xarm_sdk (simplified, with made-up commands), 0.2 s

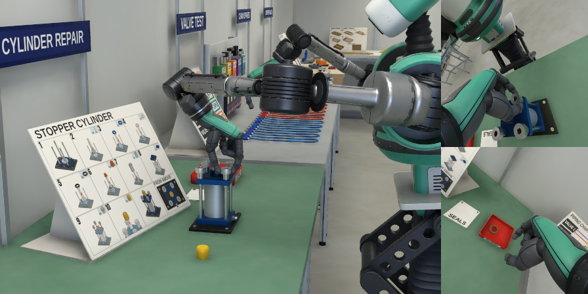R 444 -291 231, 0 0 -100, 100 -1 0, 22, tips 15 22 124, 15 73 126, 7 44 74, -10 40 66, -21 39 59. L 461 129 145, 0 0 -100, 97 24 0, 9, tips 16 -30 124, 16 -63 126, 7 -45 63, -10 -42 56, -22 -42 51. Base. Camera 179 1563 525, 20 -96 -22, -98 -20 0
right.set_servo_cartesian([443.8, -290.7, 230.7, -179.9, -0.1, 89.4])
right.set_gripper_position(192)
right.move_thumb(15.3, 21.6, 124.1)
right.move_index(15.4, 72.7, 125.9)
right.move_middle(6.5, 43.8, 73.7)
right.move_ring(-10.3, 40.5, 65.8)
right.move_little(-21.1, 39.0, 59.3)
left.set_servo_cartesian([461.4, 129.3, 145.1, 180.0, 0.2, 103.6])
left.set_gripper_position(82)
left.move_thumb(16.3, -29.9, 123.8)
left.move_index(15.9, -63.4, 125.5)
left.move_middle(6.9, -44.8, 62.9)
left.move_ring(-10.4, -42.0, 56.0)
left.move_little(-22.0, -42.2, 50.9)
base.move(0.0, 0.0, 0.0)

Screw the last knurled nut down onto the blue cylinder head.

right.set_servo_cartesian([443.8, -291.0, 230.8, -179.8, -0.2, 89.4])
right.move_thumb(15.1, 21.1, 124.1)
right.move_index(15.4, 71.8, 125.9)
right.move_middle(6.5, 44.0, 73.6)
right.move_ring(-10.4, 40.6, 65.0)
right.move_little(-21.1, 39.7, 58.5)
left.set_servo_cartesian([461.8, 127.7, 145.7, 179.9, -0.2, 102.1])
left.set_gripper_position(0)
left.move_thumb(14.3, -44.9, 118.9)
left.move_index(18.2, -45.7, 119.4)
left.move_middle(6.9, -44.9, 62.9)
left.move_ring(-10.0, -41.6, 56.5)
left.move_little(-21.6, -42.2, 50.7)
